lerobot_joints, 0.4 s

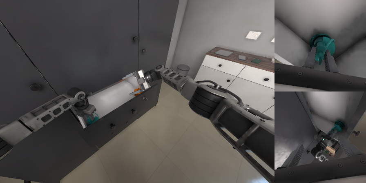R joints 73 -4 -79 22 137 -68 -150, 574 108 256, -10 88 -46, -47 -45 -76, 94. L joints 29 49 -39 88 -126 86 11, 436 343 86, 1 1 -100, -20 -98 -1, 24. Torso joints 444. Base. Head 6 42. Camera 124 8 624, 74 7 -67, 10 -100 0
{"right_j1.pos": 72.8, "right_j2.pos": -4.0, "right_j3.pos": -78.5, "right_j4.pos": 21.9, "right_j5.pos": 136.8, "right_j6.pos": -67.6, "right_j7.pos": -150.4, "right_grip.pos": 85, "left_j1.pos": 29.2, "left_j2.pos": 48.7, "left_j3.pos": -39.5, "left_j4.pos": 87.7, "left_j5.pos": -125.9, "left_j6.pos": 86.2, "left_j7.pos": 11.4, "left_grip.pos": 22, "t1.pos": 443.8, "forward.pos": 0.0, "left.pos": 0.0, "turn_left.pos": 0.0, "pan.pos": 5.6, "tilt.pos": 42.0}

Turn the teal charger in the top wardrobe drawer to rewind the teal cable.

{"right_j1.pos": 72.8, "right_j2.pos": -3.9, "right_j3.pos": -78.6, "right_j4.pos": 22.2, "right_j5.pos": 136.8, "right_j6.pos": -67.5, "right_j7.pos": -150.3, "right_grip.pos": 85, "left_j1.pos": 27.8, "left_j2.pos": 47.9, "left_j3.pos": -37.3, "left_j4.pos": 88.0, "left_j5.pos": -127.3, "left_j6.pos": 87.7, "left_j7.pos": 26.2, "left_grip.pos": 12, "t1.pos": 443.9, "forward.pos": 0.0, "left.pos": 0.0, "turn_left.pos": 0.0, "pan.pos": 5.5, "tilt.pos": 42.0}
